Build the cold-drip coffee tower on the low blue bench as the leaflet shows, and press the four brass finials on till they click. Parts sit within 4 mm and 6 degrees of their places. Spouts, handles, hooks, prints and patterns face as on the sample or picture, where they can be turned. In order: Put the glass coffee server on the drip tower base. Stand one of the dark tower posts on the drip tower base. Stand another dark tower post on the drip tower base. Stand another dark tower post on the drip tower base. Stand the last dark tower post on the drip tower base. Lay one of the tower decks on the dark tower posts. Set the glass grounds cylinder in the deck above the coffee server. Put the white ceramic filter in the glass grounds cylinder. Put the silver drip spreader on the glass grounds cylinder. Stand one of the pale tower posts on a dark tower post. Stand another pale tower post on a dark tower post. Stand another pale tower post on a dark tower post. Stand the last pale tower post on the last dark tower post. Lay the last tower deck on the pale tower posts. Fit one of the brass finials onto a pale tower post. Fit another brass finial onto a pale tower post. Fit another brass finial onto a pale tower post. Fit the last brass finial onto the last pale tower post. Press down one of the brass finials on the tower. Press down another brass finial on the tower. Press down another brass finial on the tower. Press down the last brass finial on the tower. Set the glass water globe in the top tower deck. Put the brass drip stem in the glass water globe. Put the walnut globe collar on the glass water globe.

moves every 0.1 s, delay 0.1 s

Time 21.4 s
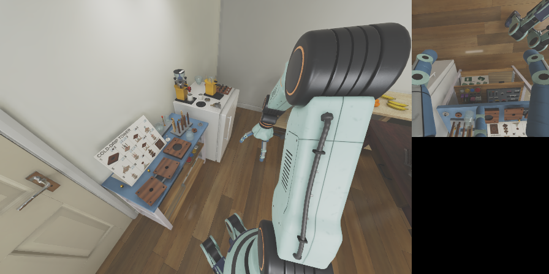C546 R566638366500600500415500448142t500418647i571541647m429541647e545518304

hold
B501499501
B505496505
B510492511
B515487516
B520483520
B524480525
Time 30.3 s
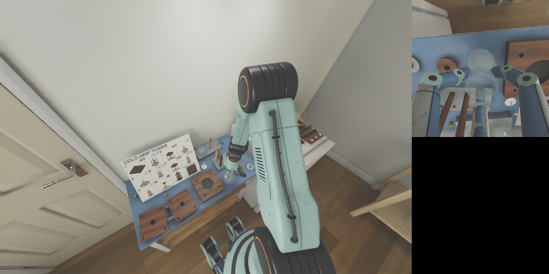C546 R535682352499600500400499507037t500474645i524514646m477513645e532536325

hold
hold
R498486499
R493472498500499500500
R481468494500498500500
R469471490500498500500
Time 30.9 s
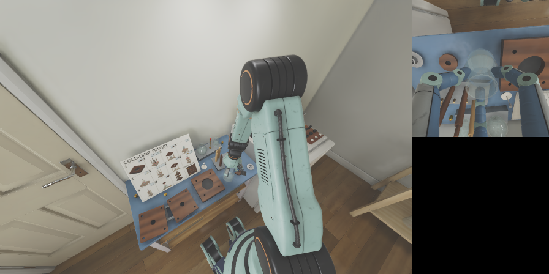C546 R533674351499600500400499506037t500475645i524515646m477512645e532532320

R458479487500498500500m536484476
R451487485500498500500t500527486m538488476
R450495484499498500500
R454502485499498500500i465475474m539489476
R468509490500498501500
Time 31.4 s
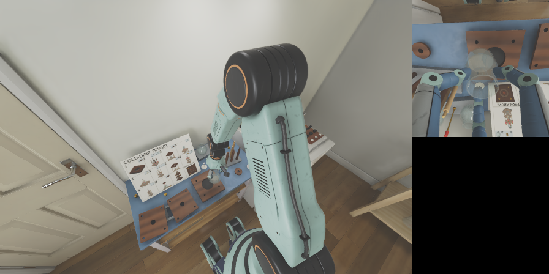C546 R509666344500600500400500502036t500476645i524517646m477509645e522525309

R483514495
R493511498
Rt500526487m536488477
hold
hold
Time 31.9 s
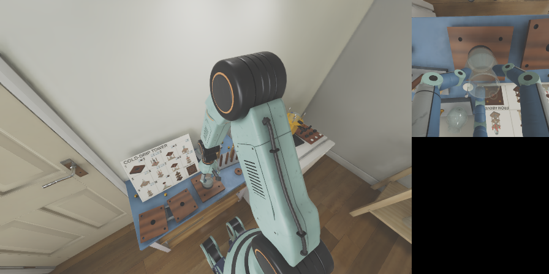C546 R502671342499600500400499501036t500476645i528514646m480512645e517528310

R502507501499500502500t500525487i460478473m535487477
R503515502499500504500
R502515502
R501510501
R500510500i459479473
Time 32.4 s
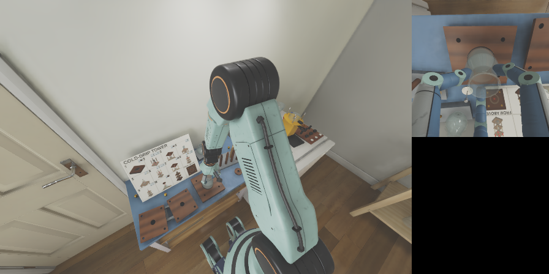C546 R503676342496600499400496501036t500477644i528514646m480513645e516531314

R501511500
R500507500
R500502500t500524488i458479472
hold
hold
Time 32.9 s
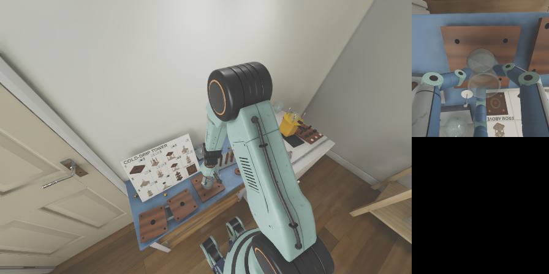C546 R503679343496600499400496501036t500477644i528515646m480513645e515534317

Rt500512495i476488490m519492491
Rt500499500i500499500m501500500
Rt500498500i502501500m498501500
Rt500496500i503502500m497502500
Rt500489501i507505500m489506501
Rt500483501i511507500m484509501
Rt500487501i506504500m488507501
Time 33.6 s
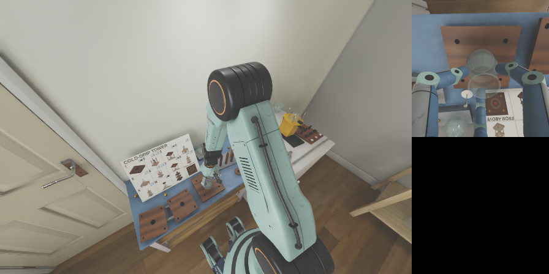C546 R503679342496600499400496501053t500468645i534519647m473516646e515534317

Ri501501500
Rm498501500
Rm499500500
Ri499500500
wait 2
R500490500
R500480500
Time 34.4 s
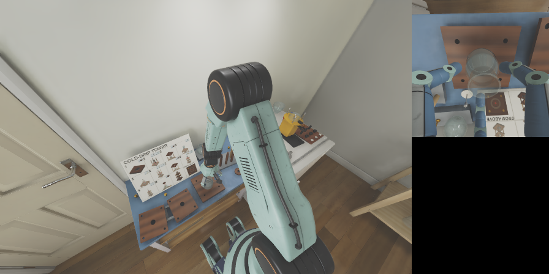C546 R503679342496600499400496501069t500458646i537521647m463521646e515534317

R500476500
R500480500
R500488500
hold
hold
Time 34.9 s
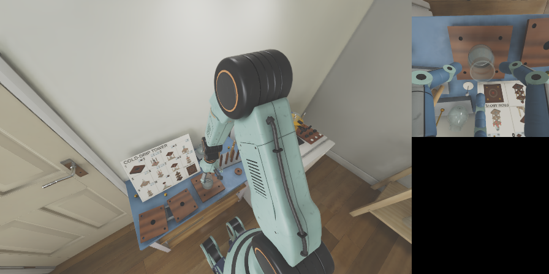C546 R503669342496600499400496501069t500458646i537521647m463521646e519527310

hold
R503490503500500499500t500511500i489494499m510494500
R507479508501501498500
R516476518501501497500t500511500i489494500m510494500
R524479527501501497500t500511500i490494500m510494500
R528484533501502497500t500502500i497498499m503498499
